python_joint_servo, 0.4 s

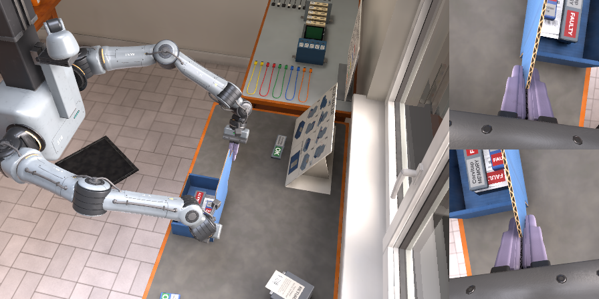R joints 98 22 -128 52 -43 52 -131, 660 -181 921, -4 50 -87, 100 -1 -5, 6. L joints 99 20 -130 51 -40 54 -130, 661 174 921, -5 -50 -86, -100 2 5, 6. Torso joints 383. Base. Camera 906 -1010 2310, -15 65 -74, 97 23 0
right.servo_j([1.716, 0.379, -2.231, 0.904, -0.751, 0.900, -2.278])
right.gripper.move(0.006)
left.servo_j([1.721, 0.353, -2.271, 0.888, -0.706, 0.936, -2.260])
left.gripper.move(0.006)
torso.move(0.383)
base.move(0.000, 0.000, 0.000)

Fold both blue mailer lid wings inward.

right.servo_j([1.705, 0.604, -2.008, 1.276, -0.792, 0.470, -1.934])
right.gripper.move(0.000)
left.servo_j([1.719, 0.585, -2.044, 1.268, -0.760, 0.495, -1.925])
left.gripper.move(0.000)
